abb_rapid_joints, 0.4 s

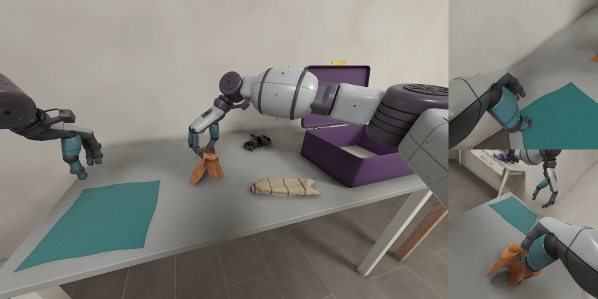R joints -41 140 84 83 128 -69 -56, 815 -105 916, 1 1 -100, -5 100 1, 0, tips 23 51 151, 29 71 154, 7 69 153. L joints 122 58 -68 111 65 -82 47, 792 258 934, 1 0 -100, -100 6 -1, 56, tips 21 -20 153, 30 -96 155, 5 -96 155. Torso joints 235. Base. Head -16 28. Camera 280 -25 1209, 85 -24 -47, -28 -96 0
T_ROB_R: MoveAbsJ [-40.6,139.8,84.3,82.8,128.3,-69.2,-55.9], vmax, fine, tool0;
T_ROB_R: g_MoveTo 0.0;
T_ROB_R: Set_thumb [22.6,51.0,151.2];
T_ROB_R: Set_index [29.3,71.5,154.2];
T_ROB_R: Set_middle [6.5,69.0,153.3];
T_ROB_L: MoveAbsJ [122.0,57.9,-67.5,110.8,65.1,-81.7,46.9], vmax, fine, tool0;
T_ROB_L: g_MoveTo 56.2;
T_ROB_L: Set_thumb [21.0,-19.7,153.3];
T_ROB_L: Set_index [29.8,-96.2,154.9];
T_ROB_L: Set_middle [5.5,-96.5,154.8];
Set_torso [234.9];
Set_base [0.0,0.0,0.0];
Set_head [-16.1,27.8];

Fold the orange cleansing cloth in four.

T_ROB_R: MoveAbsJ [-39.2,140.2,85.6,82.0,128.7,-71.3,-54.8], vmax, fine, tool0;
T_ROB_R: Set_thumb [24.7,70.1,143.1];
T_ROB_R: Set_index [29.0,56.5,148.2];
T_ROB_R: Set_middle [6.8,62.8,150.5];
T_ROB_L: g_MoveTo 55.9;
T_ROB_L: Set_thumb [21.1,-19.4,153.3];
Set_base [0.1,0.0,0.0];
